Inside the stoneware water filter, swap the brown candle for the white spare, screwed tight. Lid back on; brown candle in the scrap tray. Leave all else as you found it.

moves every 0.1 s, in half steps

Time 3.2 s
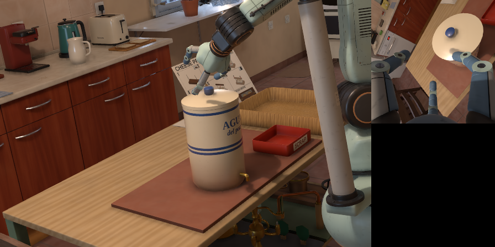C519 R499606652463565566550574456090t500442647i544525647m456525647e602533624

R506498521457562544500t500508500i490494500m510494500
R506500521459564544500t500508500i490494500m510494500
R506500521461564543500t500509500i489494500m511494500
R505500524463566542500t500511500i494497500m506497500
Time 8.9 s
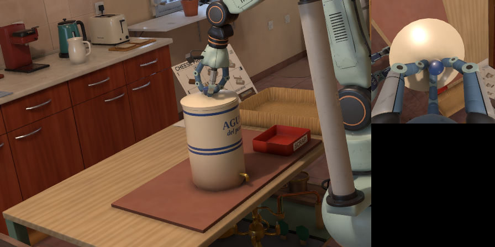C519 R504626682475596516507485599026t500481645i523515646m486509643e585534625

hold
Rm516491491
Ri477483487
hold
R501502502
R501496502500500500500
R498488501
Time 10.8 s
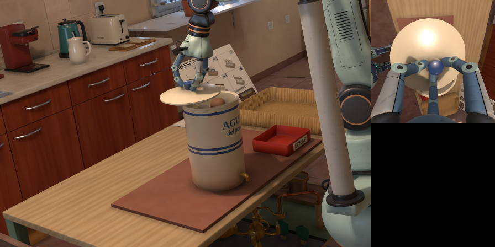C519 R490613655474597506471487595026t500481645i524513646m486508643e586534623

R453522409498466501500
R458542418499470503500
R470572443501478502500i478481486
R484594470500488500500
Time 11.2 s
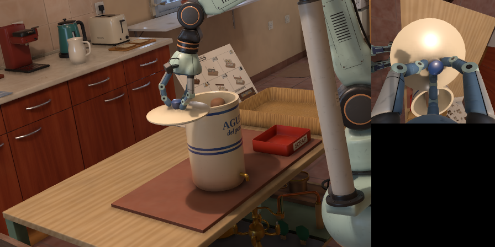C519 R481622638474596501451486586026t500481645i524513646m486509643e579535624

R494604489498494501500
R499608498
R502608499
R502608499
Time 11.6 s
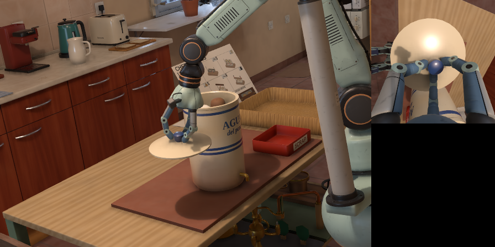C519 R480646636474596499449487585026t500481645i524512646m487509643e569538625

R501606502
R501606502
R503604501
R503604501
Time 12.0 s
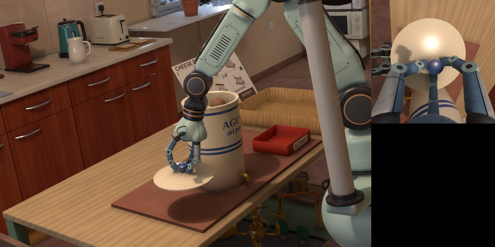C519 R480670636474596499449487585026t500481645i524512646m487509643e554545628

R503594501
R502580499t501518491i477482486m515493491
R502556499
R502532499
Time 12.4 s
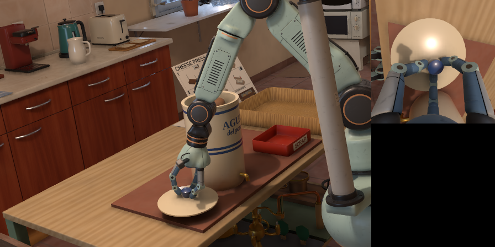C519 R480688636474596499449487585026t500480645i524512646m487509643e542553631

R503512501
hold
R500496500
hold
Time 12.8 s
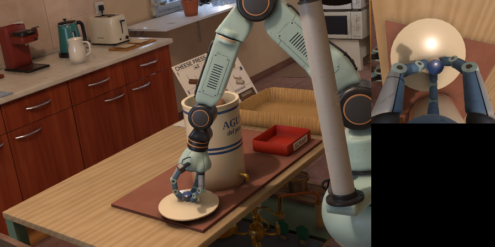C519 R480690636474596499449487585026t500480645i524512646m487509643e541555632

hold
Rt501518491i476483486m514493492
hold
hold
R500498500498504501500
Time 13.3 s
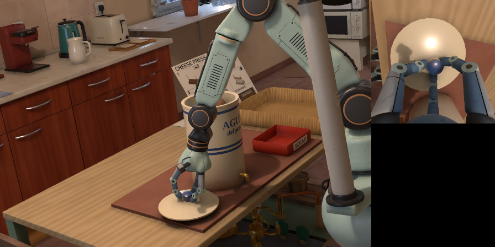C519 R480690636473596499449487585026t500481645i524512646m486508643e541555632

R500502500496512501500
R501504502496516500500
R503506501496518500500
R502506499496514501500
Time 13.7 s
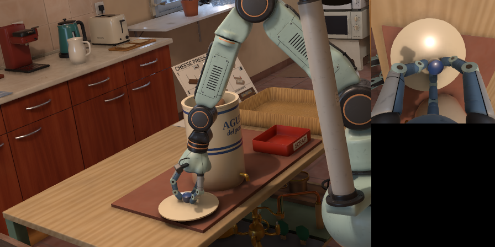C519 R480691637473596499459489591026t500481645i524512646m486508643e540555632

R502506499t501518491i476482485
R500506500
R500506500500500500500
R500506500
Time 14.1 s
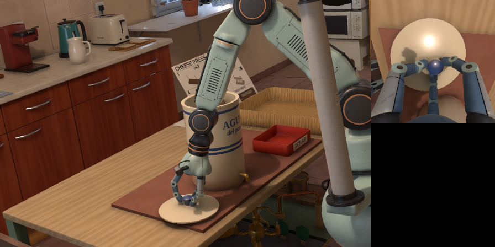C519 R480693636473596499461490592026t500480645i524512646m486508643e538557632

R500506500
R502496499
R502496499
Rt501519491m513493492
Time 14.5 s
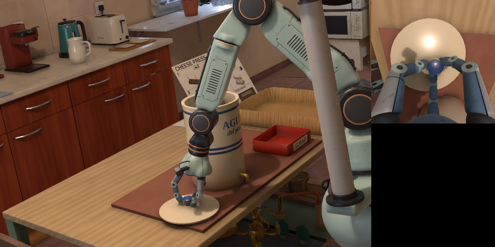C519 R480693636473596499462490592026t500480645i524512646m486508643e538557632

Rt501519490
Rt501519490
Rt501519490i475482484
R500500500t501516492i478484487m511495493
Rt500507497i491493496m505498498
Rt500499500i501500500m499500500
Rt500497500i502501500m498501500
Rt500495500i504502500m496502500
Rt500489500i506504500m490506502
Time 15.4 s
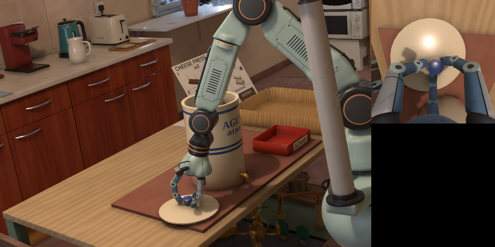C519 R480694636473596499462490592032t500477646i527514646m484509643e538557632

Ri506504501m489506503
Rt500493501i502502501m491505503
R502500499i498500501m492504503
R506484500m492505503
